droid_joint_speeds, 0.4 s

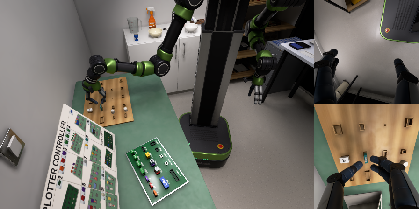R joints 56 21 93 -8 -79 -168, 379 -686 926, -3 6 -100, -35 93 7, 17, tips 0 -18 146, 12 16 147, -12 16 147. L joints 0 -52 138 0 -105 0, 164 220 833, 37 0 -93, -93 0 -37, 126, tips 0 75 145, 12 -74 147, -12 -74 147. Torso joints 644. Base. Camera 1067 -228 1594, -71 -13 -69, -14 99 -4

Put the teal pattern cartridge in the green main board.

[-0.01, -0.01, -0.06, -0.01, 0.07, 0.02, 0.87, 0.000, 0.000, 0.000, 0.000, 0.000, 0.000, 0.000, 0.000, 0.000, 0.00, 0.00, 0.00, 0.00, 0.00, 0.00, 0.00, 0.000, 0.000, 0.000, 0.000, 0.000, 0.000, 0.000, 0.000, 0.000, 0.000, 0.000, 0.000, 0.000]
